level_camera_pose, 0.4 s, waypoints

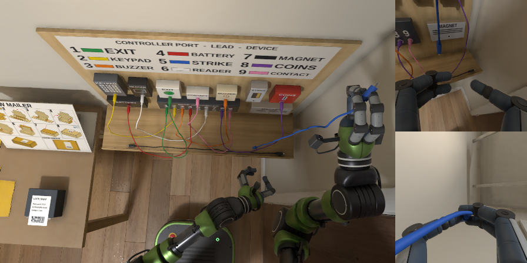R 268 463 174, -21 -82 54, -12 -52 -84, 0, tips 0 -6 126, 12 4 127, -12 12 131. L 208 1090 84, 40 53 75, 88 0 -47, 30, tips 0 24 130, 12 -23 131, -12 -23 131. Base. Camera 1268, -2 98 22, 100 2 0
R567616293479418554488448416000t500500500i500500500m500500500 L552772271540553575588500453030t500500500i500500500m500500500 B500500500

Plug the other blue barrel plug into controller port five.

Rt500510493i500496497m500486493
